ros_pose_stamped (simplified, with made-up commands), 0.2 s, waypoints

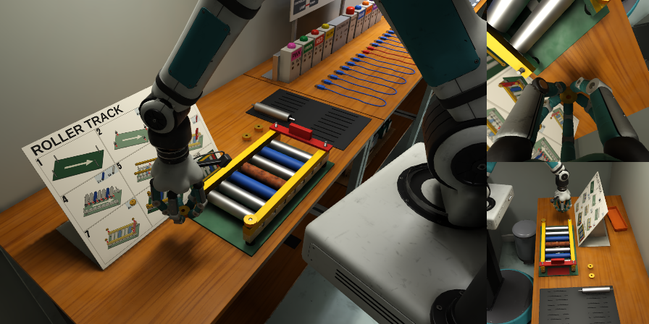R 457 253 97, 0 0 -100, -15 99 0, 24, tips 0 -19 147, 19 -6 147, 13 17 146, -11 16 147, -18 -6 146. Base. Camera -41 501 662, 60 -50 -63, -65 -76 -1
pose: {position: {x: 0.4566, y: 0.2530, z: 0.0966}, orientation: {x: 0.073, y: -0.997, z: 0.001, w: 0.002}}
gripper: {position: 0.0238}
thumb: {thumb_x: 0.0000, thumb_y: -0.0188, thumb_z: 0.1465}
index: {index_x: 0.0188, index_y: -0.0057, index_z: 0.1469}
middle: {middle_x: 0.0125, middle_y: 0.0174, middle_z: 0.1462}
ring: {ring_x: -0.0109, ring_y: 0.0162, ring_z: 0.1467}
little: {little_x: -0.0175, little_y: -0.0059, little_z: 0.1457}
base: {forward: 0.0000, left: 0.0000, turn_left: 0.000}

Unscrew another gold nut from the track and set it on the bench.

pose: {position: {x: 0.4479, y: 0.2638, z: 0.0612}, orientation: {x: -0.068, y: -0.998, z: 0.001, w: 0.001}}
gripper: {position: 0.0091}
thumb: {thumb_x: 0.0000, thumb_y: -0.0083, thumb_z: 0.1415}
index: {index_x: 0.0027, index_y: -0.0009, index_z: 0.1379}
middle: {middle_x: 0.0032, middle_y: 0.0041, middle_z: 0.1374}
ring: {ring_x: -0.0008, ring_y: 0.0031, ring_z: 0.1379}
little: {little_x: -0.0057, little_y: -0.0003, little_z: 0.1387}
